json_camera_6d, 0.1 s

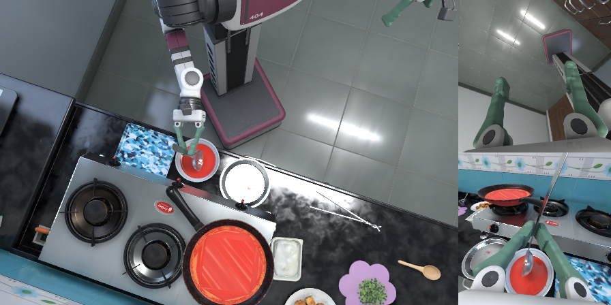R -121 -3 993, -5 100 1, -97 -5 24, 1. L 436 -348 826, 0 15 99, -90 44 -7, 100. Camera 1201, 0 -15 -99
{"right": {"position": [-0.121, -0.003, 0.993], "rotation": [-0.236, 0.001, -0.972, -0.971, -0.047, 0.236], "gripper": 0.001}, "left": {"position": [0.436, -0.348, 0.826], "rotation": [0.444, 0.885, -0.137, -0.896, 0.439, -0.067], "gripper": 0.100}}

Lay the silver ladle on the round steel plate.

{"right": {"position": [-0.120, 0.002, 0.989], "rotation": [-0.375, -0.016, -0.927, -0.926, -0.027, 0.376], "gripper": 0.000}, "left": {"position": [0.437, -0.348, 0.826], "rotation": [0.444, 0.886, -0.137, -0.896, 0.439, -0.067], "gripper": 0.100}}
